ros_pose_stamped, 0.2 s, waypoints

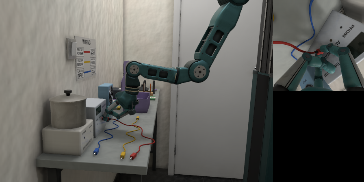R 585 92 850, 69 0 -72, 72 0 69, 21, tips 0 30 106, 11 6 148, -12 7 148. Base. Camera 363 1014 1130, 10 -98 -17, -99 -11 1
pose: {position: {x: 0.5845, y: 0.0921, z: 0.8498}, orientation: {x: 0.654, y: 0.657, z: 0.266, w: 0.264}}
gripper: {position: 0.0214}
thumb: {thumb_x: 0.0000, thumb_y: 0.0299, thumb_z: 0.1064}
index: {index_x: 0.0112, index_y: 0.0065, index_z: 0.1478}
middle: {middle_x: -0.0124, middle_y: 0.0071, middle_z: 0.1484}
base: {forward: 0.0000, left: 0.0000, turn_left: 0.000}

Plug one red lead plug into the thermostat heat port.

pose: {position: {x: 0.5826, y: 0.0922, z: 0.8507}, orientation: {x: 0.654, y: 0.656, z: 0.268, w: 0.265}}
gripper: {position: 0.0060}
index: {index_x: -0.0030, index_y: -0.0021, index_z: 0.1393}
middle: {middle_x: 0.0032, middle_y: -0.0016, middle_z: 0.1400}
base: {forward: 0.0001, left: 0.0000, turn_left: 0.000}
